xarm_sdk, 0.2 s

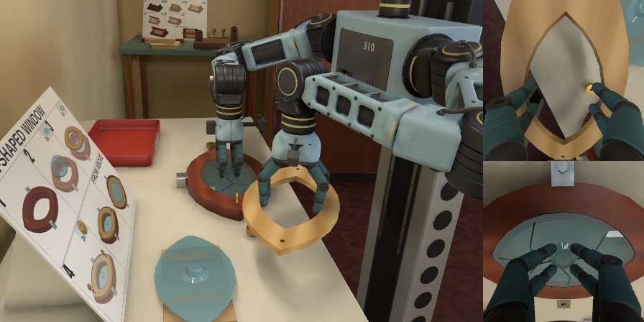R 381 -108 42, -1 0 -100, 17 98 0, 19, tips 18 -17 131, 19 18 131, -19 18 131, -19 -18 131. L 352 183 108, 0 0 -100, 86 -51 0, 80, tips 18 49 132, 19 -47 132, -19 -48 132, -19 49 132. Base. Camera 686 822 493, -31 -86 -40, -94 33 3
right.set_servo_cartesian([380.6, -108.2, 42.1, 179.9, -0.3, 170.0])
right.set_gripper_position(144)
right.move_thumb(18.5, -17.3, 130.9)
right.move_index(18.6, 17.8, 130.9)
right.move_middle(-18.6, 17.7, 131.2)
right.move_ring(-18.6, -18.0, 131.2)
left.set_servo_cartesian([352.0, 183.1, 107.5, 180.0, -0.3, 59.4])
left.set_gripper_position(609)
left.move_thumb(18.5, 49.0, 131.6)
left.move_index(18.6, -47.3, 131.7)
left.move_middle(-18.6, -47.5, 131.5)
left.move_ring(-18.6, 48.9, 131.5)
base.move(0.0, 0.0, 0.0)

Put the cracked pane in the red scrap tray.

right.set_servo_cartesian([380.5, -108.2, 42.3, 179.8, -0.3, 170.0])
right.set_gripper_position(89)
right.move_thumb(18.5, -12.7, 130.9)
right.move_index(18.6, 13.1, 130.9)
right.move_middle(-18.6, 12.7, 131.2)
right.move_ring(-18.6, -13.0, 131.2)
left.set_servo_cartesian([352.0, 183.0, 108.1, 179.9, -0.3, 59.4])
left.set_gripper_position(850)
left.move_thumb(19.4, 83.9, 118.6)
left.move_index(18.6, -92.8, 111.2)
left.move_middle(-18.6, -92.1, 112.0)
left.move_ring(-18.6, 88.9, 114.5)
base.move(-0.2, -0.2, 0.0)
